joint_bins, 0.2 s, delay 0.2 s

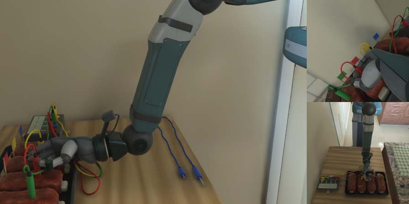R joints -7 86 77 -64 90, 768 122 84, 71 69 -11, 69 -72 -9, 8, tips 18 31 106, 18 64 108, 6 44 72. Torso joints 810. Base. Camera 583 795 444, -10 -94 -32, -99 11 0

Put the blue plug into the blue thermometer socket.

129 122 140 123 128 23 128 128 128 128 128 128 128 128 129 128 128 128 128
